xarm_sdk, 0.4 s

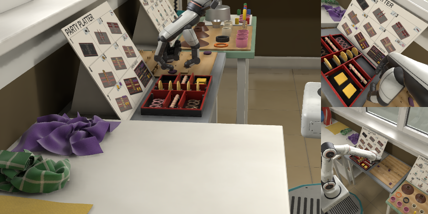R 586 -14 771, -12 9 -99, 91 40 -7, 18, tips 24 39 154, 24 95 157, 8 62 105, -14 57 94, -30 56 84. Base. Camera 168 1582 1266, 27 -89 -35, -96 -28 -4
arm.set_servo_cartesian([585.5, -14.0, 770.9, -175.9, -7.3, 113.0])
arm.set_gripper_position(113)
arm.move_thumb(24.3, 38.8, 154.5)
arm.move_index(24.1, 94.7, 156.8)
arm.move_middle(8.4, 61.8, 105.2)
arm.move_ring(-13.6, 57.0, 93.6)
arm.move_little(-29.9, 55.9, 84.4)
base.move(0.0, 0.0, 0.0)

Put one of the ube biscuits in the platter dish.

arm.set_servo_cartesian([594.8, -25.6, 769.6, -177.6, -6.1, 129.9])
arm.set_gripper_position(115)
arm.move_index(24.5, 94.6, 156.6)
arm.move_middle(8.3, 61.9, 105.4)
arm.move_ring(-13.7, 57.1, 93.1)
arm.move_little(-29.6, 55.9, 84.4)
